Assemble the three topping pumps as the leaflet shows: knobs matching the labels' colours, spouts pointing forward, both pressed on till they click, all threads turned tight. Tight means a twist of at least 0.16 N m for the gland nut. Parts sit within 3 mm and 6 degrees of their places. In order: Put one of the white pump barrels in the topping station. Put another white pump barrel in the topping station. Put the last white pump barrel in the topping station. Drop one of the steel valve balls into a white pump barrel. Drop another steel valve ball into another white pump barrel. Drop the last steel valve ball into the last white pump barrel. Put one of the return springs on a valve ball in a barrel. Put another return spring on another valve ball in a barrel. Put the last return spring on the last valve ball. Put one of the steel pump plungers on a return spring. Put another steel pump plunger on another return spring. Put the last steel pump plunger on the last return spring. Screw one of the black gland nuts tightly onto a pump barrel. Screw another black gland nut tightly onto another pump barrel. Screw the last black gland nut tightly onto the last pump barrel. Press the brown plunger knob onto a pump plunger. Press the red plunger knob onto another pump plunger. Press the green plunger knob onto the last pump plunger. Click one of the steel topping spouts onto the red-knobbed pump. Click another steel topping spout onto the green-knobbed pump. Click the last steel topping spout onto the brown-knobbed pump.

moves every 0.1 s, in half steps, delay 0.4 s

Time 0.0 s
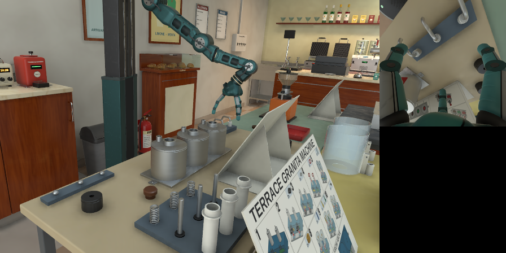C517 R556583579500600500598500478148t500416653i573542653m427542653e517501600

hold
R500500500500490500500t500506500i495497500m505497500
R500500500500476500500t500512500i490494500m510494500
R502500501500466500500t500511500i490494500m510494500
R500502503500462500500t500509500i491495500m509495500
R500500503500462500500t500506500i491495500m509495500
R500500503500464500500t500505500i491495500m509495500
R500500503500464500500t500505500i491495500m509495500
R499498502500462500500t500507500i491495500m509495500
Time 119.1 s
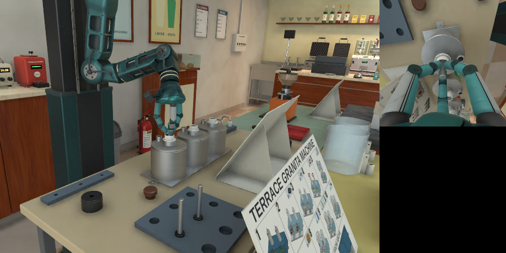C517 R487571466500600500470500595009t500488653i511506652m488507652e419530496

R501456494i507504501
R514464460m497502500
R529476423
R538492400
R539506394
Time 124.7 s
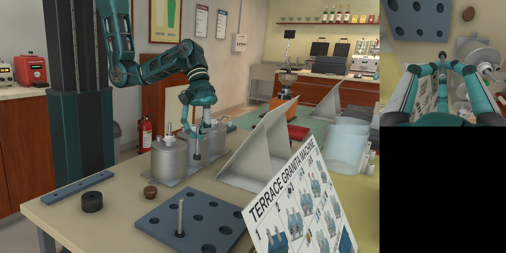C517 R510565443501600499451501587007t500488652i510506653m490506652e446530486

R498468604501488502500
R498468602502488500500
R498470602502486500500
R499482592502488500500
R500496576502490500500
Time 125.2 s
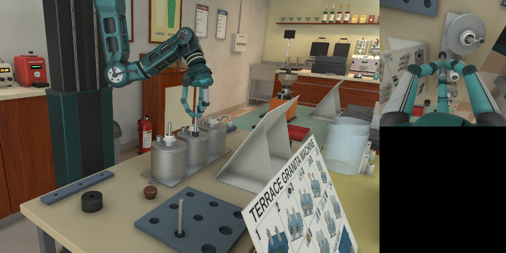C517 R509556471500600499441501581007t500488652i510506653m490506652e441531492

R500512545
R500520516i483489489
R500516500
hold
hold
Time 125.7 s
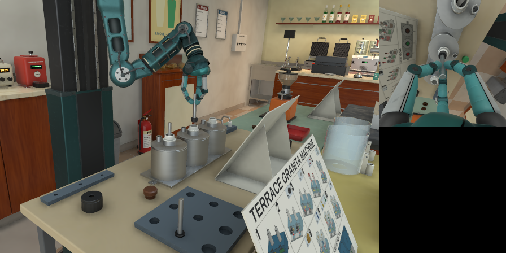C517 R508552495501600499433501574007t500488652i510506653m490506652e443530495

Ri483489489
Ri483489489
R500502500i483489489
R498504500i483489489m515492491
R498506500i483489489m515492491
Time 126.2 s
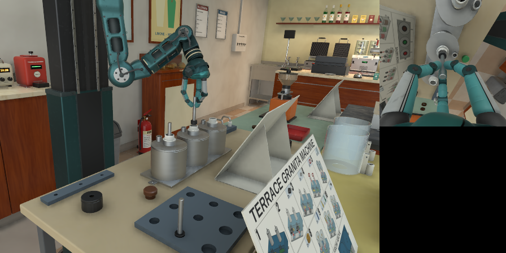C517 R508554495500600500433500574007t500488652i510506653m490506652e441531495

R500506500i483489489m515492491
R500508500i483489489m515492491
R500508500i483489489m515492491
R500508500i483488489m515492491
R498506500i483488489m515492491
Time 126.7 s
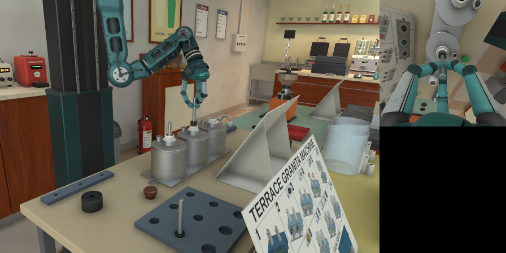C517 R508555495500600500433500574007t500488652i510506653m490506652e441531495

R498504500i483488489m515492491
Ri483488489m515492491
Ri483488489m515492491
Ri483488489m515492491
R500502500i483488489m515492491
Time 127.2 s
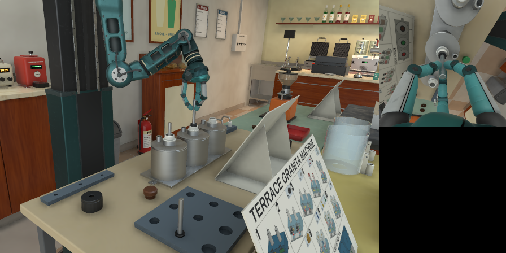C517 R508558495500600500433500574007t500488652i510506653m490506652e439531494

R502522500i483488488m515492491
R502546500i483488488m515492491
R502556500i483488488m515492491
R500552500i484488489m515492491
R500536500i484488489m515492491
R500520500t501513493i484488488m515492491
R500508500t501513493i483488488m515492491
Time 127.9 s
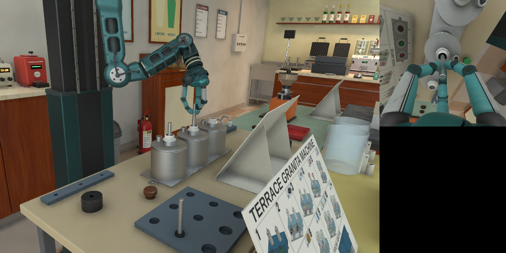C517 R508563496500600500433500574007t500488652i510506653m490506652e437531494

R500502500t501513493i484488488m515492491
Rt501513493i484488489m515492491
Rt501513493i484488489m515492491
Rt500510495i487491492m512494494
Rt500503498i496497497m504498498
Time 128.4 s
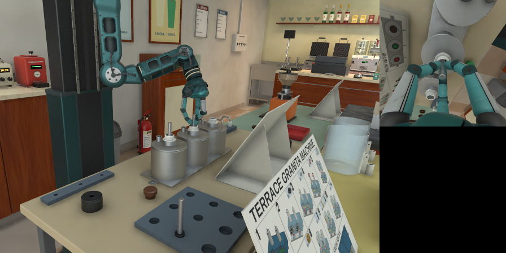C517 R508571496500600500433500574006t500488652i510506652m490506652e435531493

R500498500t500499500i501500500m499500500
R500496500t500499500
R500492500t500499500i501501500m498501500
R500478500t500498500i502501500
R500462500t500494499i505503499m495503499
R500456500t500491500i508505500m492504500
R499454494t500493500i507504500m493504500
R499448469500506500500
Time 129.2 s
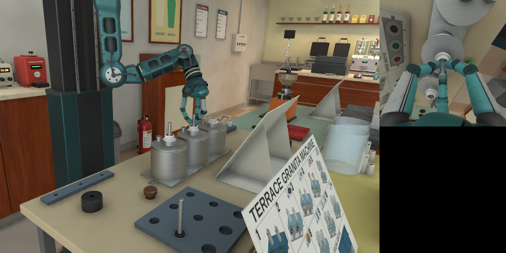C517 R508570496500600500433500574011t500486653i512507653m488507653e435531493

R496448437500510500500
R494470412500512500500
R491498399500514502500
R490514395500514502500
R491520397498514500500
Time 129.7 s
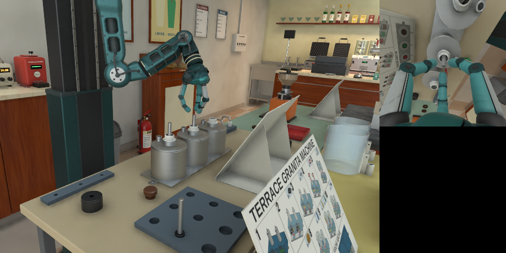C517 R508557491501600500435500576029t500477652i519511653m481511652e439531494

R493524398498514500500
R493526398498512500500
R491524397498512500500
R491524397498514500500
R494524396498514500500
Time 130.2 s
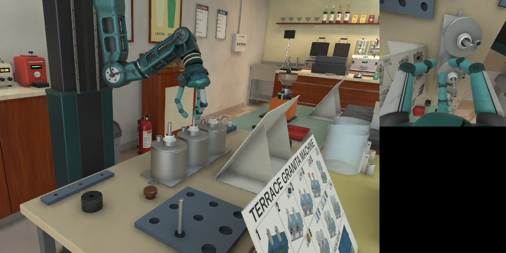C517 R506558464500600501445499584029t500477652i520511653m480511652e439531492

R494526396498514500500
R494526396498514500500
R493524398498514500500
R491524397498512500500
R493524398498512500500
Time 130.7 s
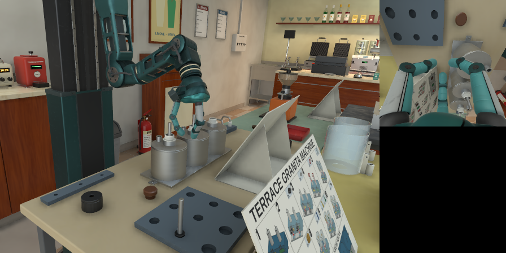C517 R504564436500600501456499590029t500477652i520511653m480511652e444530487

R494524396498514500500
R493524398498514500500
R494526404498512500500
R496526413498512500500
R498528432498510500500
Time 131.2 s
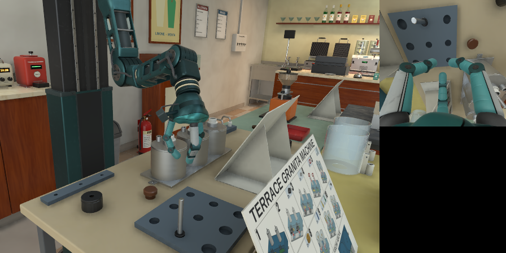C517 R502571408500600501467499594029t500477652i520511653m480511652e452527474

R498528454498508500500
R501520480
hold
hold
hold
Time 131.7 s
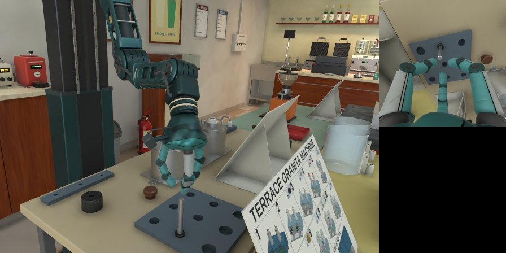C517 R500578386500600501477499597029t500477652i520511653m480511652e459519458

hold
hold
R500500498
R502500499
hold
hold
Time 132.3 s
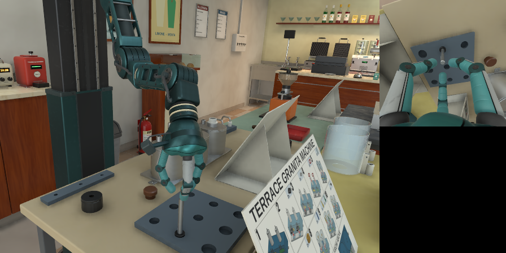C517 R500580384500600500479500598029t500477652i520511653m480511652e459518456

hold
R500520500
R498540500
R498548501
R500544502
R500536502
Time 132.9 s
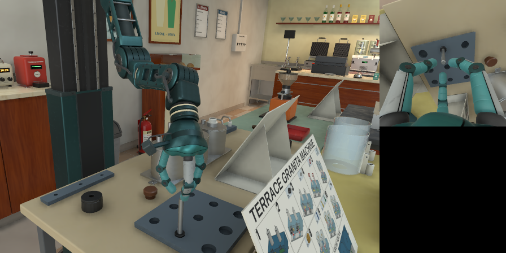C517 R501580384500600500479500598029t500477652i520511653m480511652e460518455

R500524500
R500510500
hold
hold
hold
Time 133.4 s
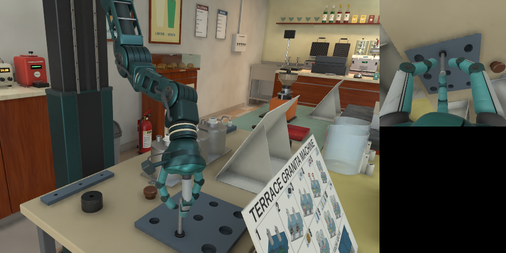C517 R501591384500600500478500598029t500477652i520511653m480511652e461517454

hold
hold
R498500500
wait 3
Rt500505500i495497500m504497500
hold
Rt500505500i495497500m504497500
Rt500505500i495497500m505497500
Rt500505500i495497500m505497500
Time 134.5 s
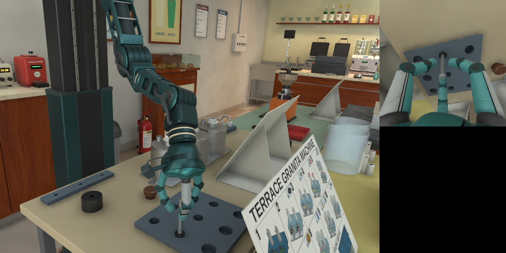C517 R500592384500600500478500598029t500477652i520511653m480511652e461517454

Rt500505500i495497500m505497500
Rt500505500i495497500m505497500
Rt500505500i494497500m505497500
Rt500503498i495497497m505497497
Rt500508495i488493492m511494493
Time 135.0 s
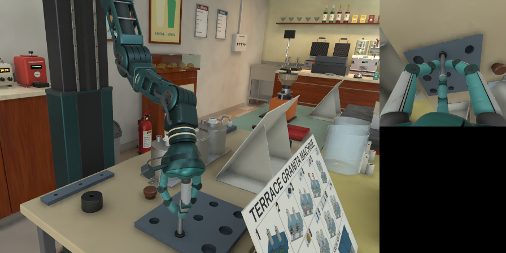C517 R500592384500600500479500598012t500486653i512507653m487507653e461517454

Rt500512492i483490487m517490488
Rt500513493
R500480500i484491489
R500448502t500512494i484491490
R505432522500498500500
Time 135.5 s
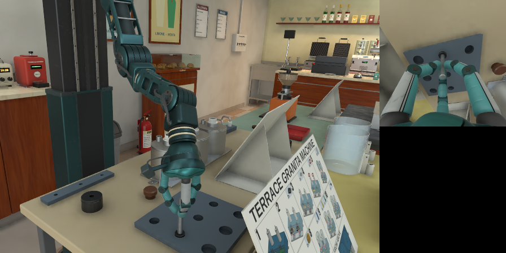C517 R500592384500600500479500598007t500488652i510506653m489506653e461517454

R511436556500492500500
R517450584500488502500
R522464600500486502500
R523474604502486500500
R523480604502488500500
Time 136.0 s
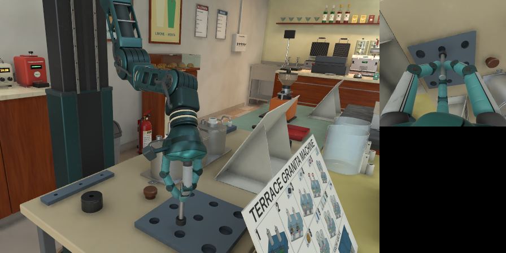C517 R501581387501600500477500597007t500488652i510505652m490506652e459519457

R523480604502488500500
R523478604502488500500
R522478606502486500500
R522478606502486500500
R523478604502488500500
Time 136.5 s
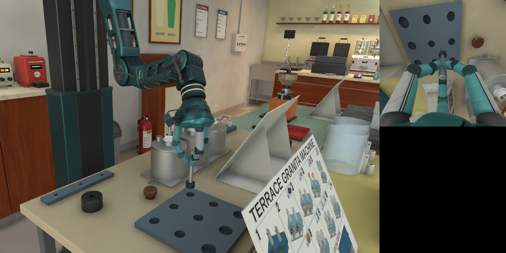C517 R506573414500600499466501594007t500488652i510505652m490506652e454526474

R525478604502488500500
R525478604502486500500
R525478604502486500500
R523478604502488500500
R523478604502488500500
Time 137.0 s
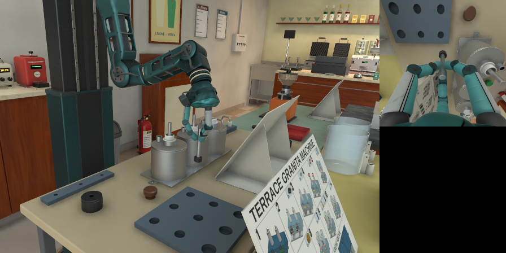C517 R512566442500600499455501589007t500488652i510505652m490506652e448529485

R523478604502488500500
R523478604502486500500
R524478606502486500500
R525476604502488500500
R523476604502488500500
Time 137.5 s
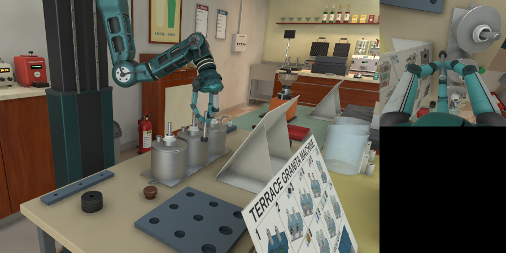C517 R518560470500600499444501583007t500488652i510505652m490506652e448530491

R523478604502486500500
R523478604502486500500
R523478604502488500500
R521484595502488500500
R517498582500490500500
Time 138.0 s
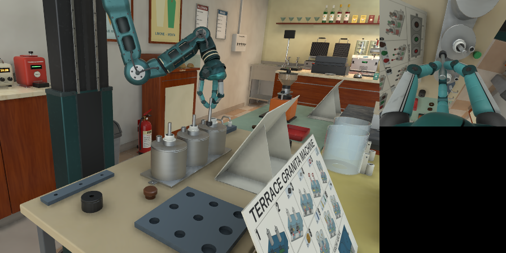C517 R524554498500600499435500576007t500488652i510505652m490506652e455528497

R511510558500492498500
R504520526
R501520504
R499510498502500500500
hold
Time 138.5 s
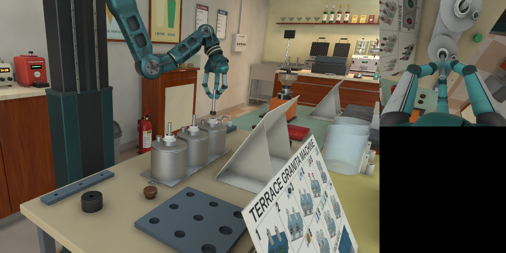C517 R529551524500600499427501568007t500488652i510505652m490506652e464524508

R500498498
hold
R502500500
R502502500
R500504500
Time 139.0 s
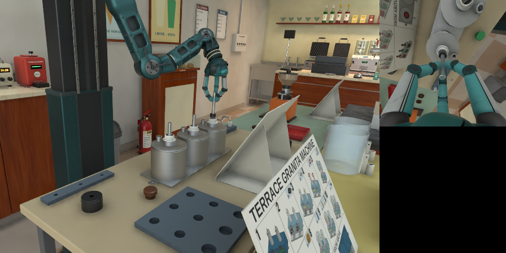C517 R529554525500600500426500568007t500488652i510505652m490506652e463524509

R500506500
R500508500
R500508500
R500508500
R500508500
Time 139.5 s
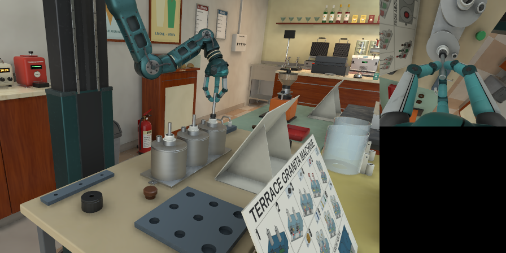C517 R529555525500600500426500568007t500488652i510505652m490506652e463524509

R499506498i485491490m515490489
Ri485491490m515490489
R500500500m515490490
Ri485490491m515490490
Ri485490491m515490490
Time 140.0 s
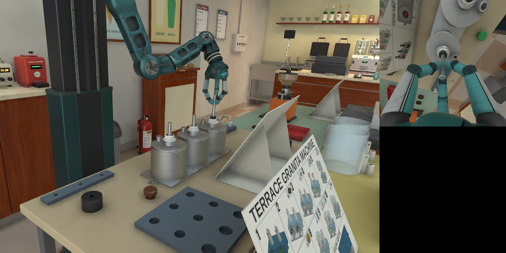C517 R529557525500600500426500568007t500488652i510505652m490506652e463525508

R500512500i485490491m515490490
R498534500i485490490m515490490
R496550499i485490490m515490490
R498556500i485490490m515490490
R498546500i485490490m515489490
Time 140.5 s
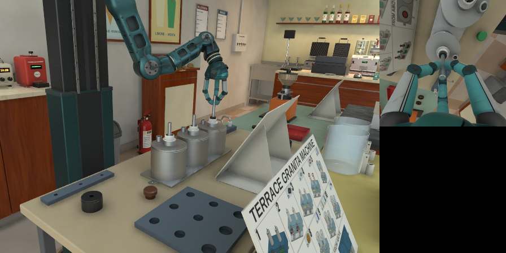C517 R529558525500600500426500568007t500488652i510506652m490506652e462525508

R500528500i485490490m515489490
R500512500i485490490m515489490
R500504500i485490490m515489490
Ri485490490m515489490
Ri485490490m515489490
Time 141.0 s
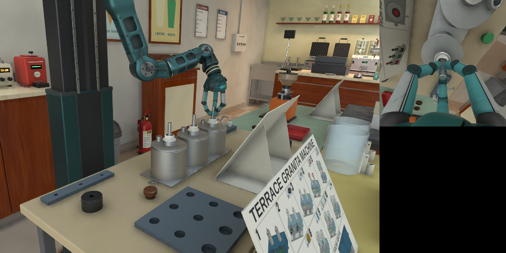C517 R529570525500600500426500568007t500488652i510506652m490506652e459526506

Ri485490490m515489490
Rt500506497i492495495m508494495
Rt500501500i499500500m501500500
R500498500t500499500i501500500m499500500
R500496500t500498500i501501500m499501500
R500486500t500498499i501501499m499501499
R498470500t500497499i502501499m498501499
R499458498t500492500i508505500m493504500
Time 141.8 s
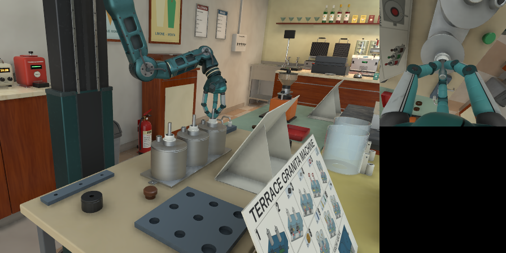C517 R529571525500600500426500568009t500488652i511506653m489507653e459526506

R500454500t500487500i513507500m488507500
R501460478500504500500t500483501i516509501m485509501
R501472436500512500500t500482500i517510500m483510500
R496488404500518502500t500484500i515509500m485509500
R490504393500520502500m490506500
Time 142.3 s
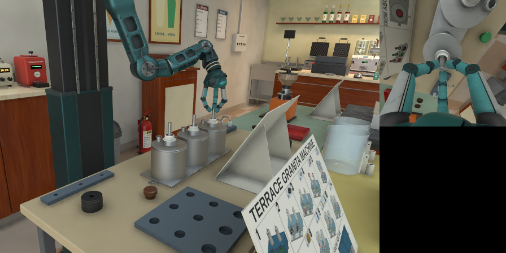C517 R529564525500600500426500568020t500481652i515509652m484509652e460526507

R484514393500520500500
R478518394498520500500
R473518397498520500500
R468518400498520500500
R462518401498518500500
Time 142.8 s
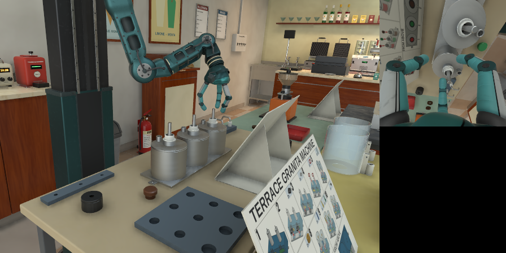C517 R528560505500600501436499577067t500458652i536521653m464521652e459527501

R458518402498518500500
R453518405500520500500
R448518407498520500500
R443518410498520501500
R439518411498520501500
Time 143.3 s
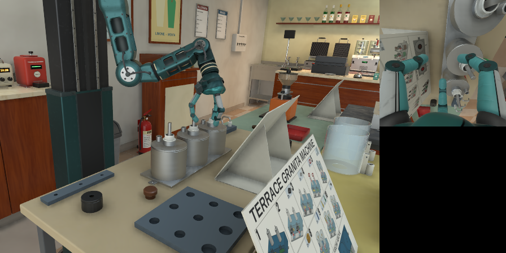C517 R519565477500600501451500587069t500457652i537522653m463521652e450530493

R436518415498520500500
R433518418498518500500
R426518423498518501500
R423516426498520501500
R420518430498520500500
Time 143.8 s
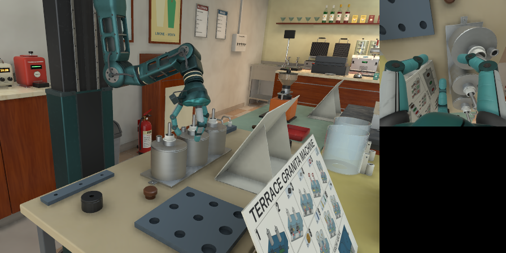C517 R505570452500600501468499595069t500457652i537522653m463521652e440531491

R417518433498520501500
R414518438500518502500
R411518442500518502500
R408522445498520501500
R406524453498520501500
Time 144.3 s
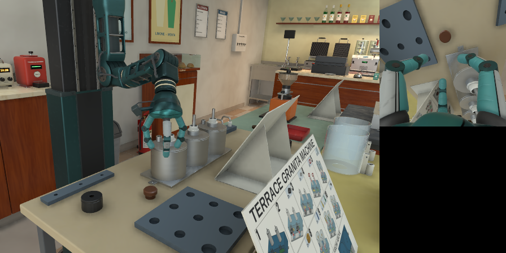C517 R484575432501600501486499599069t500457652i537522653m463521652e435531493

R405530459498520501500
R405538465498520501500
R412548473500518502500
R426558482500516502500
R447558489498514501500
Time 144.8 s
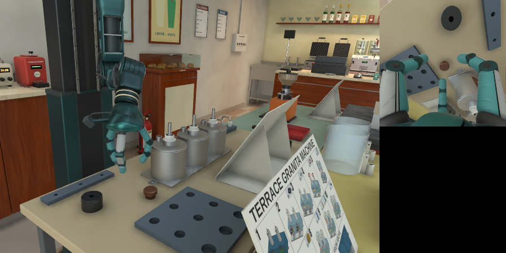C517 R460581417501600501504499600069t500457652i537522653m463521652e434531494

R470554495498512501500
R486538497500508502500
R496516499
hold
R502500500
